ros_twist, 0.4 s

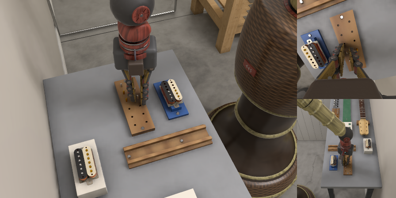R 591 23 36, -1 0 -100, 94 -35 -1, 13. Camera 751 464 644, -24 -55 -80, -92 40 0

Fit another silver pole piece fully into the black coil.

twist: {linear: {x: 0.000, y: 0.000, z: -0.006}, angular: {x: 0.00, y: 0.01, z: 0.00}}
gripper: {position: 0.000}
